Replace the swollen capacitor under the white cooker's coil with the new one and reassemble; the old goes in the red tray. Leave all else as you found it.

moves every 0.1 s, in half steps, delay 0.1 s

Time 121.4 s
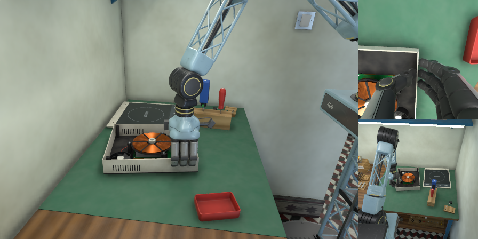C525 R506624430500600500507500400000t500484676i530508677m500508678r470509677e566458452

Rt500499500i500501500
Rt500499500m500501500r500502500
Rt500499500i500502500m500501500
Rt500495500i500506500m500506500r500505500
Rt500492500i500510501m500512500r500510501
Rt500489500i500513501m500514500r500513501
Rt500488500i500514501m500514500r500514501
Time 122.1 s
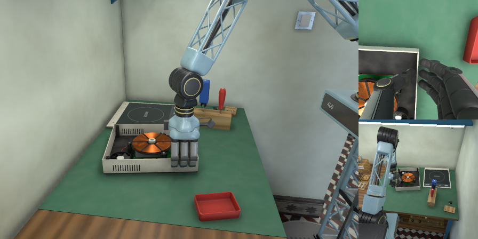C525 R506624430500600500507500400014t500479676i530516677m500516678r470516677e566458452

Rt500488500i500514500m500513500r500513500
Rt500488500i500513500m500513500r500513500
Rt500487500i500512500m500512500r500512500
Rt500487500i500512500m500512500r500512500
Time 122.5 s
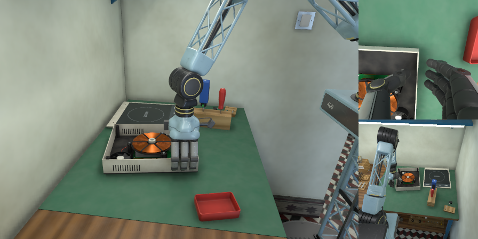C525 R506624430500600500507500400047t500463676i530534678m500534678r470534678e566458452

Rt500488500i500512500m500512500r500512500
Rt500492500m500508500
Rt500496500
hold
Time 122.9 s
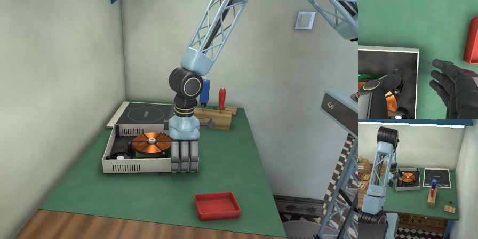C525 R506624430500600500507500400068t500453676i530544678m500544678r470544678e566458452

hold
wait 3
R500484500
R499456501
R499430511500508500500
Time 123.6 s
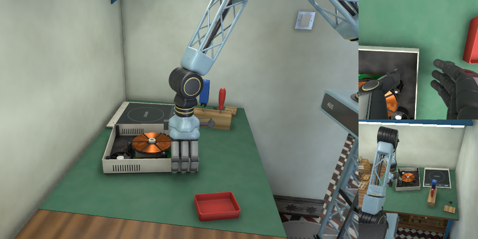C525 R506621430500600500507500400069t500453676i530545678m500545678r470545678e569455452

R503416527500522500500
R503418548500542500500
R503432570499562499500
R504446585499572499500
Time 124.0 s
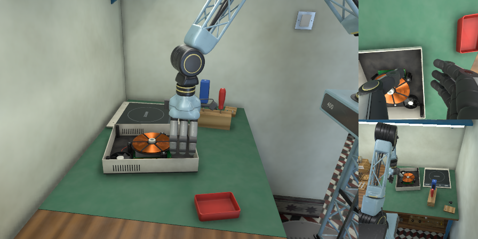C525 R506603440500600500477500403069t500453676i530545678m500545678r470545678e580445454

R502456589499576499500
R502458589500578500500
R501460588500578500500
R502460589501576499500
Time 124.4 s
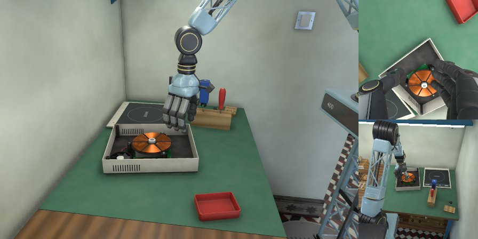C525 R507593459500600499427499432069t500453676i530545678m500545678r470545678e587440456

R502462589501576499500
R501460588500578500500
R502460589500578500500
R502460589501576499500
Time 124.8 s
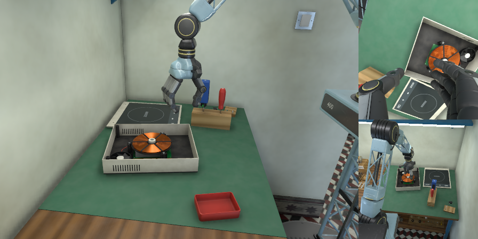C525 R507585476500600499402499478069t500453676i530545678m500545678r470545678e591437457

R501462588501576499500e509496510
R503462587500576500500e508498512
R505462589500576500500e503500506
R508466587501576499500e498502504
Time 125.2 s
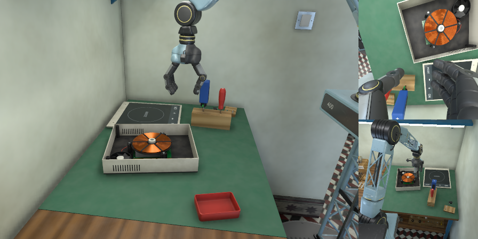C525 R508576499499600498409500542069t500453676i530545678m500545678r470545678e592437459

R511472584501576499500
R518480583501578499500
R527486581501578499500
R531494577501576499500
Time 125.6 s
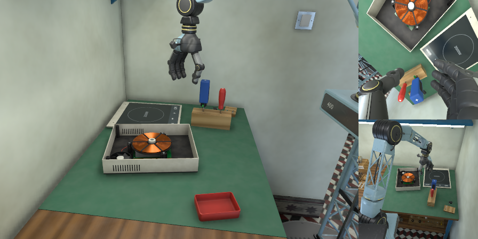C525 R512571517500600499449501586069t500453676i530545678m500545678r470545678e591438461

R537502574501576499500
R539506570501572501500
R538510560501564501500
R537512547501552499500
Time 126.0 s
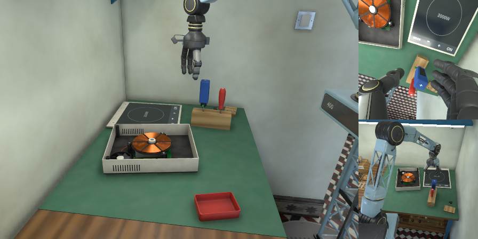C525 R519571531499600499495501600069t500453676i530545678m500545678r470545678e590440464

R528510534501538499500
R516506518501522499500
R508502506500508500500
R501500501500502500500
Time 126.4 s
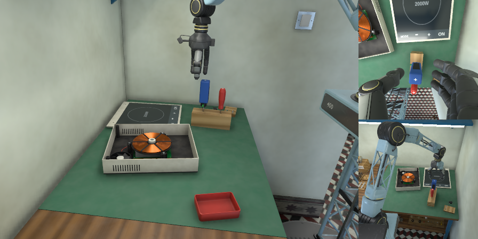C525 R524573537499600499520501598069t500453676i530545678m500545678r470545678e589441464

hold
hold
R522502488506500497500t500504500i500497500m500497500r500497500
R544506480510500496500t500502500i500499500m500499500r500499500
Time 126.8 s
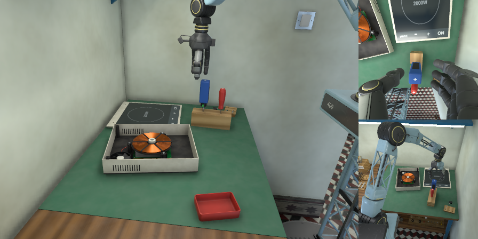C525 R525573537500600500520500598069t500453676i530545678m500545678r470545678e590440463

R551508476511502498500t500506499i500497500m500497500r500497500
R545516478511502498500t500502500
R529534487t500504500i500495500m500495500r500495500
R510550493t500501500i500499500m500499500r500499500
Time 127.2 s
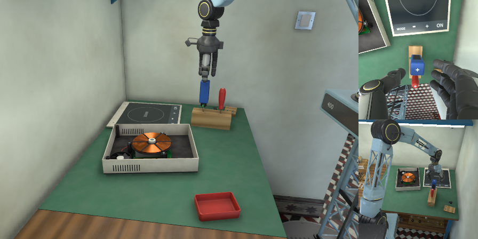C525 R535577532501600508521492597063t500457676i530543678m500542678r470543678e593436458

R500572500t500505499i500498500m500498500r500498500
R500586500t500501500
R501584499t500502500
R503572500t500506500i500496500m500496500r500496500
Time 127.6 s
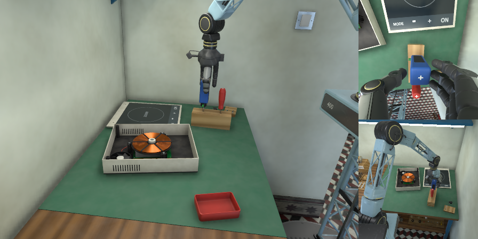C525 R536593532502600508521492597058t500459675i530541678m500540678r470541678e585443462

R500554500t500500501i500499500m500499500r500500501
R500536500t500499500i500499500m500499500r500499500
R500516500
hold
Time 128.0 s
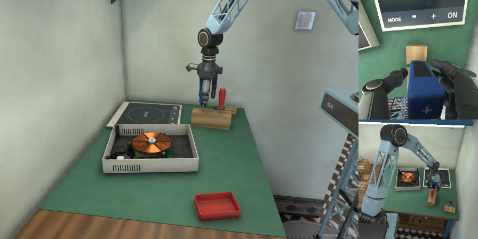C525 R536603532502600508521492597055t500461676i530539678m500539678r470539678e581448465

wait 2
R500500500t500503500i500497500m500496500r500497500
Rt500507500i500493500m500493500r500493500
Rt500510500i500490500m500490500r500490500
Rt500512500i500489500m500489500r500489500
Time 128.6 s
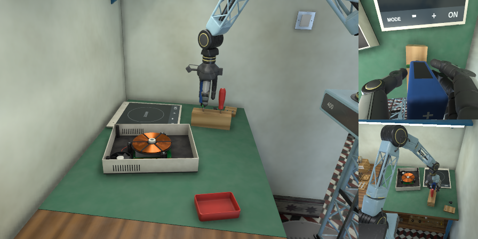C525 R536603532502600508521492597048t500463676i530535678m500534678r470535678e581448465

Rt500503500i500499500m500498500r500499500
Rt500511496i500495498m500494498r500496498
Rt500522492i500490497m500489496r500491497
Rt500528489i500485496m500484495r500487496
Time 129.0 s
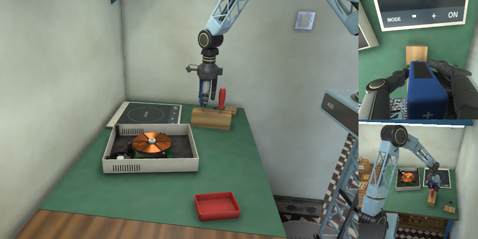C525 R536604532502600508521492597037t500470675i530530678m500530678r470526676e581448465

Rt500526490
Rt500527489i500483495m500480494r500492498
hold
Rt500526490
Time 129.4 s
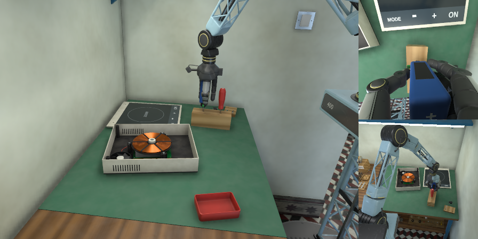C525 R536604532502600508521492597036t500472675i530530678m500531678r470515674e581448465

Rr500499500
R500482500
R500454500
R500424500
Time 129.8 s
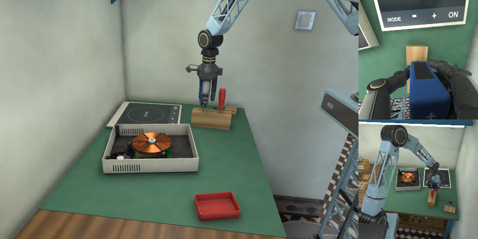C525 R536600532502600508521492597036t500472675i530530678m500531678r470514674e582446464

R500402500
R495408494t500525491i500483496m500480495r500501501
R487428482
R469458463501500499500
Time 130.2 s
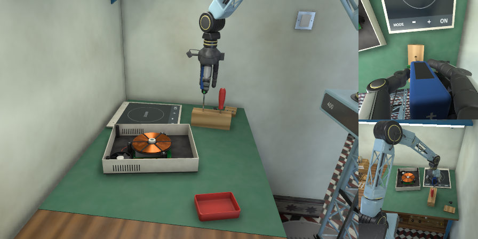C525 R535583531502600508521492597036t500472675i530530678m500531678r470514674e591437457

R449486441t500523491
R433504423t500522491i500484495m500480494r500501500
R425508414t500521492m500481495
R423510408
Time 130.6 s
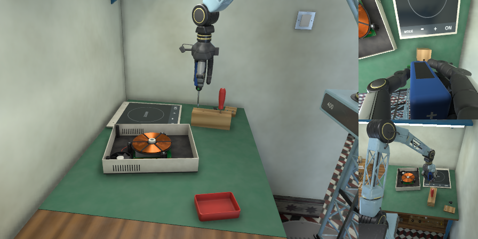C525 R523580517502600509521491597036t500472675i530530678m500531678r470515674e586439448

R424510407i500485496r500501500
R424512407
R424514410
R428518414
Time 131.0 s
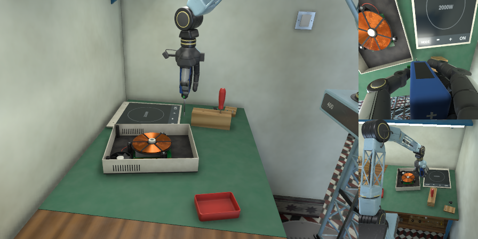C525 R506583497502600509521491597036t500472675i530530678m500531678r470516674e579443438

R435520424
R449518441
R465514459
R480508475
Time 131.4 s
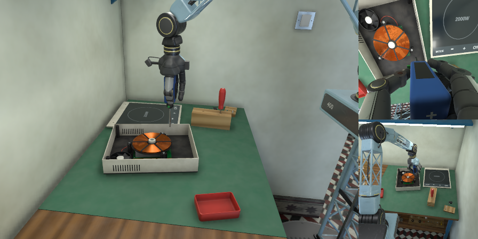C525 R493588481503600508521491597036t500472675i530530678m500531678r470516674e572449432

hold
hold
R501496501500502503500
hold
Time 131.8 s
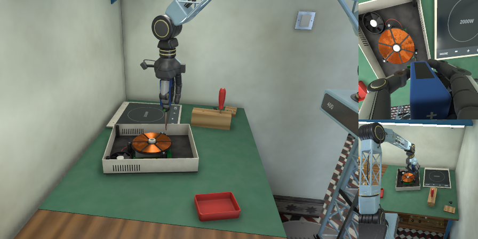C525 R492588480502600508521491597036t500472675i530530678m500531678r470516674e572449431

hold
R488500505503500500500
R475504509506498500500
R480506505
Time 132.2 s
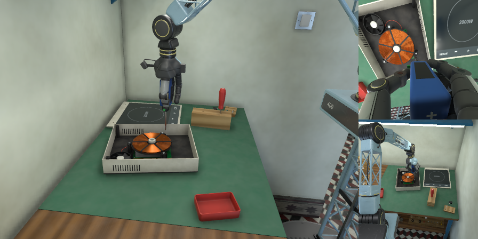C525 R489589481501599510521490597036t500472675i530530678m500531678r470516674e570451431

R496504501
R501504501
R500510500
R499512499
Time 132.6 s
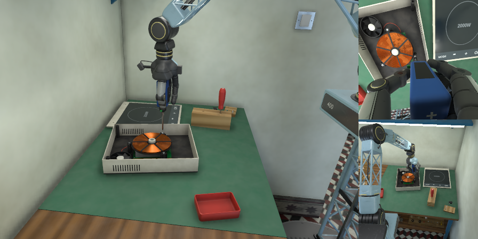C525 R488590481501599511521489597036t500472675i530530678m500531678r470516675e569452431

R500510500
R501508501
R500510500
R500510500
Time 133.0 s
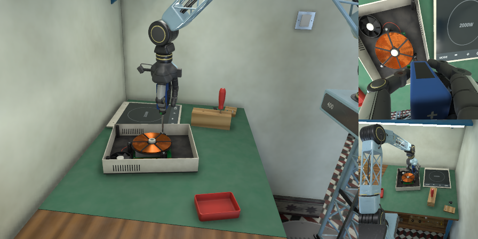C525 R488593481501599510521489597036t500472675i530530678m500531678r470516675e568453431

R501512501
hold
R501512501
hold
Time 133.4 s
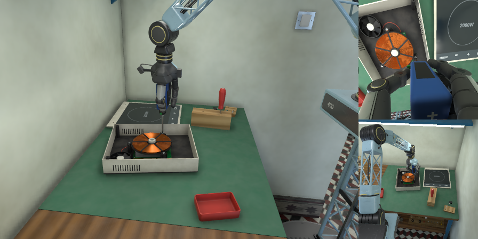C525 R488593481501599510521490597036t500472675i530530678m500531678r470516675e568453431

hold
hold
hold
Ri500484495m500480494
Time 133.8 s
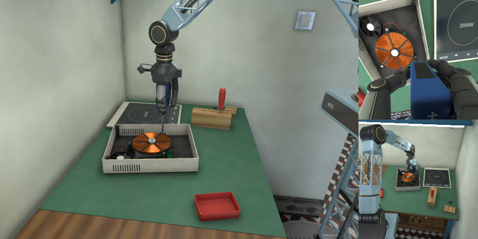C525 R488593481501599510521490597036t500472675i530530678m500531678r470516675e568453431

hold
hold
hold
R501512501
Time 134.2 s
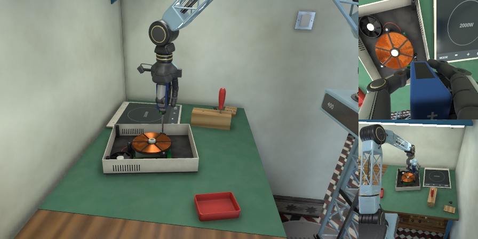C525 R488593481501599510521490597036t500472675i530530678m500531678r470516675e568453431

Rt500523492i500483495m500480494r500499500
hold
hold
R500512500
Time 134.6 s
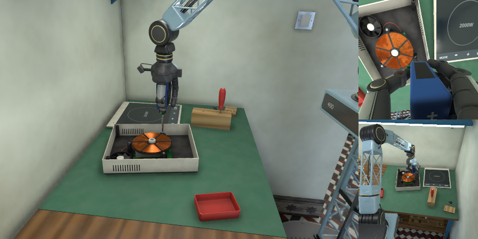C525 R488592481501599510521490597036t500472675i530530678m500531678r470516674e568453431

hold
hold
hold
hold
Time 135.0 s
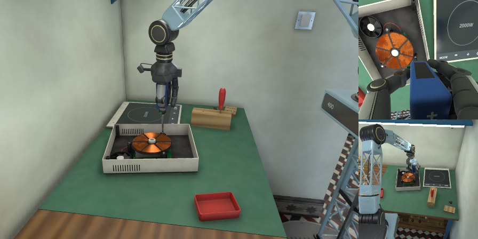C525 R488592481501599511521489597036t500472675i530530678m500531678r470515674e568453431

R501512501
Rt500522492
hold
R501514501
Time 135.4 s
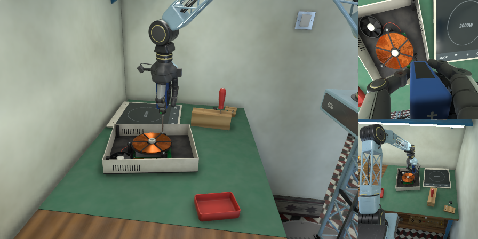C525 R488592481501599511521489597036t500472675i530530678m500531678r470515674e568453431

hold
R501512501
hold
hold
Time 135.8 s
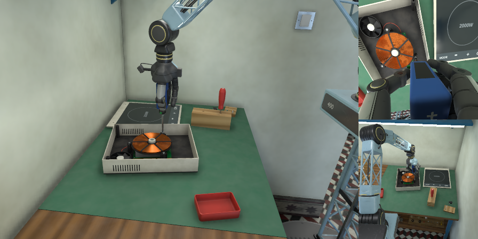C525 R488592481501599511521490597036t500472675i530530678m500531678r470515674e568453431

hold
hold
hold
hold
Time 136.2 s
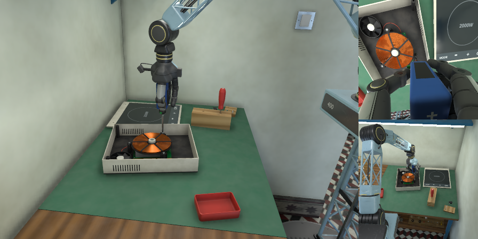C525 R488592481501599510521490597036t500472675i530530678m500531678r470515674e568453431

hold
R501502501
R501492501
R501482501
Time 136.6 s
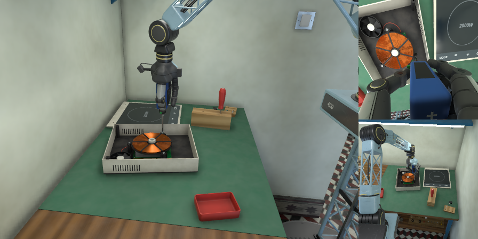C525 R488592481501599510521490597036t500472675i530530678m500531678r470515674e569452431

R500472500
R499470499
R496476496
R475486482
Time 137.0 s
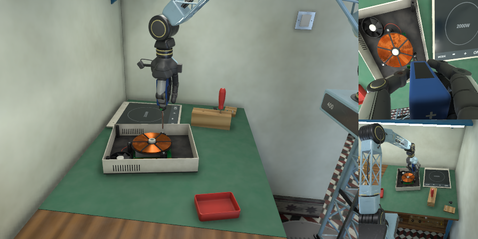C525 R488586481501599511521489597036t500472675i530530678m500531678r470515674e571450430

R449494465500502500500
R424500445
R409502434t500521493
R411506434
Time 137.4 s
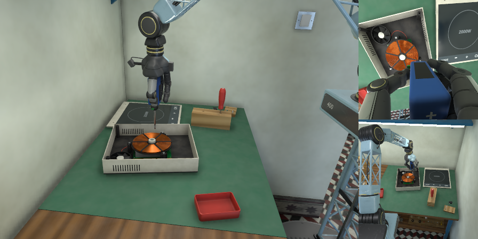C525 R475586472502599511522489597036t500472675i530530678m500531678r470515674e564458426

R422510441
R444508456
R463506468
R484502485
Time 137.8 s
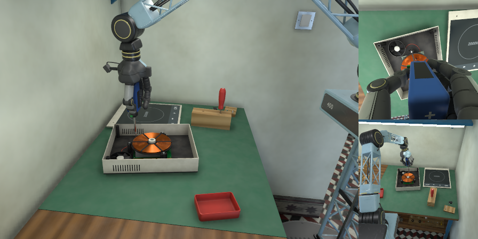C525 R460588460502599511522489597036t500471675i530529678m500531678r470515674e557467422

R494500497i500485496m500481495r500501500
hold
hold
R493500501499500501500
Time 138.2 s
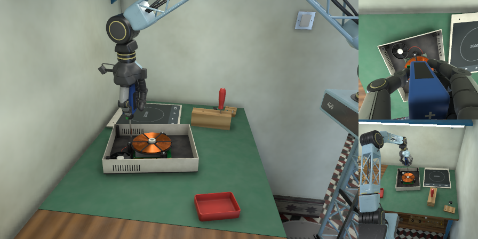C525 R459589459502599511522489597036t500471675i530530678m500531678r470516674e557468422

R489502502
R491504502499500501500
R497504500
R501506499
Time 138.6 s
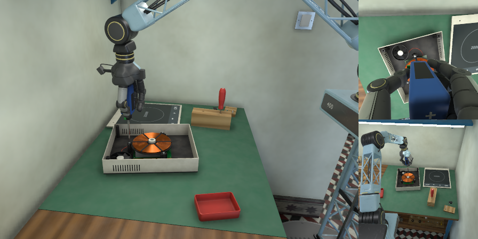C525 R457590459501600510522490597036t500471675i530530678m500531678r470516675e556469423

R501510499
R500510500
R500508500
R500508500
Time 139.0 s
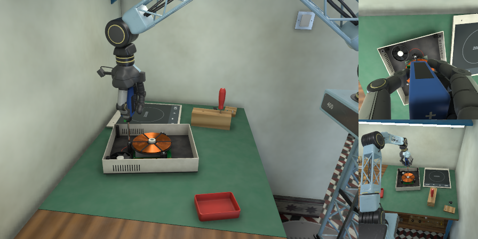C525 R457592459501600510522490597036t500471675i530530678m500531678r470516675e555470423

R501510499
R501510501
R501512501
hold
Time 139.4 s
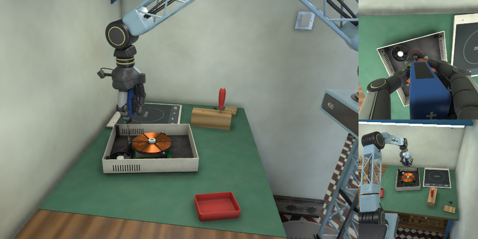C525 R457593459500600509522491597036t500472675i530530678m500531678r470516675e555471423

hold
hold
hold
R501514501
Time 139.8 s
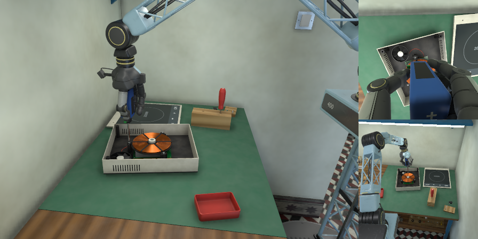C525 R457593459500600509522491597036t500472675i530530678m500531678r470516675e555471423

hold
hold
hold
R501514501
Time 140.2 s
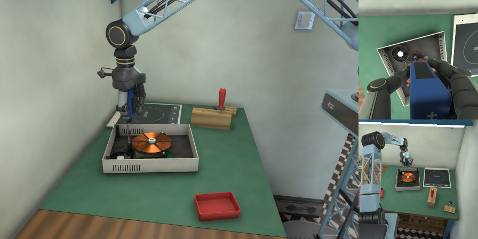C525 R457593459500600509522491597036t500472675i530530678m500531678r470516675e555471423

hold
R501514501
hold
hold
